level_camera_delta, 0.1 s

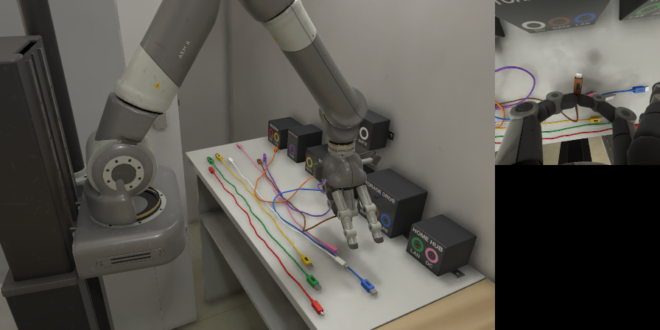R 228 572 807, 8 100 -3, 25 -5 -97, 0, tips 0 -12 158, 30 126 155, 0 8 161, -30 126 155. Camera 648, 0 47 88, 100 0 0

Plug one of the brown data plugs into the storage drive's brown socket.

R498518513500481502500t500518487i500500500m500471477r500500500
